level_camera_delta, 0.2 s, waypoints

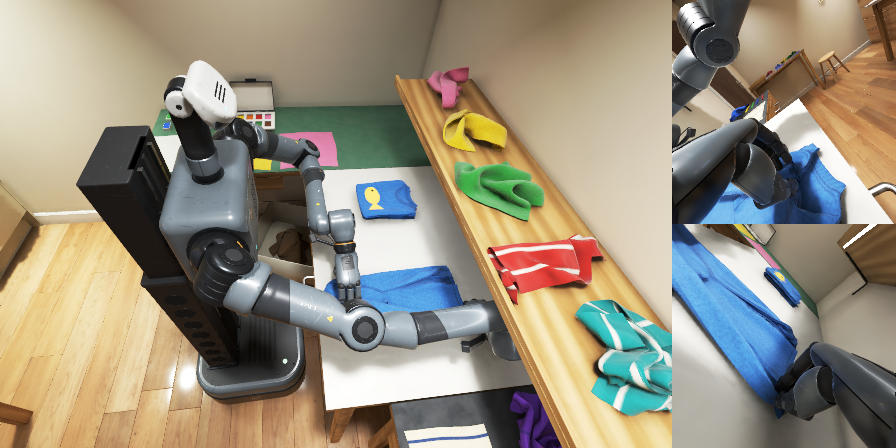R 430 897 386, 13 99 10, -6 -9 99, 0, tips 15 41 123, 24 52 125, 6 53 125, -13 48 121. L 65 880 456, 4 98 -20, -20 20 96, 21, tips 17 -28 123, 25 -65 125, 6 -65 124, -14 -66 121. Base. Camera 1721, 4 77 64, 100 -5 0

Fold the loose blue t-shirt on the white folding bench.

R500500500t507538479i498477488m500488493r500500500 L500498500500500500501t500500500i500500500m500500500r500500501 B500500500
